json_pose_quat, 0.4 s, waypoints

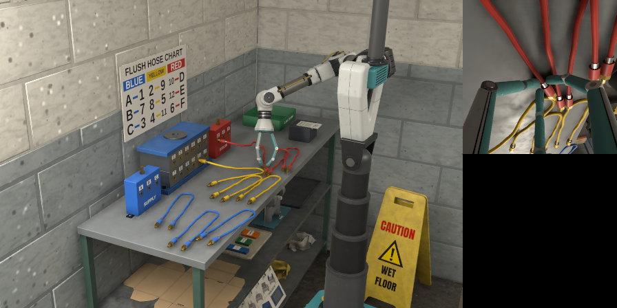R 507 -208 13, -18 33 -93, -86 41 31, 12, tips 0 -6 198, 15 10 199, -12 7 199. Base. Camera -649 1847 1027, 50 -78 -38, -84 -54 1
{"arm": {"position": [0.507, -0.208, 0.013], "rotation": [0.010, -0.507, 0.840, 0.190], "gripper": 0.012, "thumb": [0.000, -0.006, 0.198], "index": [0.015, 0.010, 0.199], "middle": [-0.012, 0.007, 0.199]}, "base": [0.000, 0.000, 0.000]}

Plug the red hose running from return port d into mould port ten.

{"arm": {"position": [0.504, -0.208, 0.007], "rotation": [0.006, -0.507, 0.840, 0.192], "gripper": 0.046, "thumb": [0.000, 0.029, 0.180], "index": [-0.033, -0.020, 0.170], "middle": [0.036, -0.021, 0.169]}}
